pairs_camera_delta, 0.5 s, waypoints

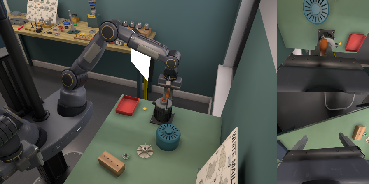R -380 281 716, 0 78 63, 52 -54 66, 110. L 155 24 1106, -1 78 63, -94 -21 25, 15. Camera 1751, 0 -78 -63

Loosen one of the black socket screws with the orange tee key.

R: position x=+0 y=+0 z=+0 | L: position x=+0 y=+0 z=-1 rotation rx=+0.1 ry=-47.6 rz=-38.2 grip=-15
